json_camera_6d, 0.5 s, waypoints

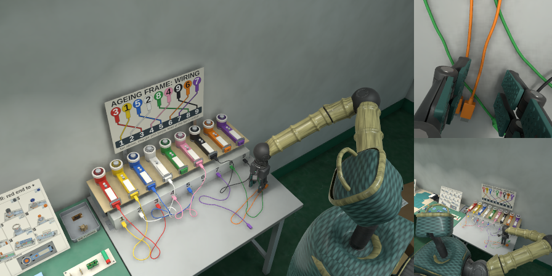R 249 233 1841, -2 73 68, -74 -46 48, 41. Camera 1464, 2 -73 -68
{"arm": {"position": [0.249, 0.233, 1.841], "rotation": [-0.668, 0.498, -0.553, -0.744, -0.465, 0.480], "gripper": 0.041}}

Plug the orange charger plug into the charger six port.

{"arm": {"position": [0.249, 0.247, 1.853], "rotation": [-0.641, 0.514, -0.570, -0.767, -0.447, 0.460], "gripper": 0.030}}
